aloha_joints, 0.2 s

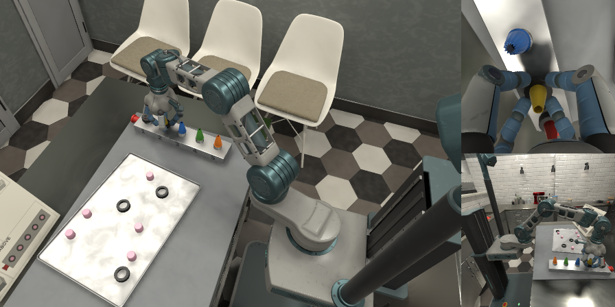R joints 18 7 38 73 -1 69 -45, 644 -252 76, 1 0 -100, 94 34 1, 36, tips 0 -27 157, 27 0 157, 0 28 158, -28 0 157. Torso joints 583. Base. Camera 228 496 993, 13 -59 -79, -96 -28 5
[0.317, 0.126, 0.658, 1.271, -0.009, 1.206, -0.784, 0.22, 0.000, -0.027, 0.157, 0.027, 0.000, 0.157, 0.000, 0.028, 0.158, -0.028, 0.000, 0.157, 0.583, 0.000, 0.000, 0.000]

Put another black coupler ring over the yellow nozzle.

[0.306, 0.138, 0.666, 1.262, -0.004, 1.217, -0.693, 0.13, 0.000, -0.020, 0.154, 0.016, 0.000, 0.153, 0.000, 0.013, 0.152, -0.016, 0.000, 0.152, 0.582, 0.000, 0.000, -0.001]
